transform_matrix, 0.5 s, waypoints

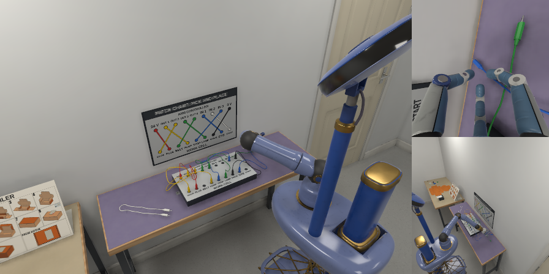R 684 -162 54, 59 -40 -70, -58 39 -71, 27, tips 0 -21 146, 19 10 146, -19 10 146. Base. Camera -402 878 1157, 69 -44 -57, -57 -82 -6
matrix: -0.556 -0.583 0.592 0.684 -0.831 0.386 -0.400 -0.162 0.005 -0.715 -0.699 0.054; gripper: 0.027; thumb: 0.000 -0.021 0.146; index: 0.019 0.010 0.146; middle: -0.019 0.010 0.146
base: 0.000 0.000 0.000

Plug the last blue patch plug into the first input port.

matrix: -0.579 -0.593 0.560 0.723 -0.815 0.416 -0.403 -0.187 0.006 -0.690 -0.724 0.026; middle: -0.020 0.011 0.146
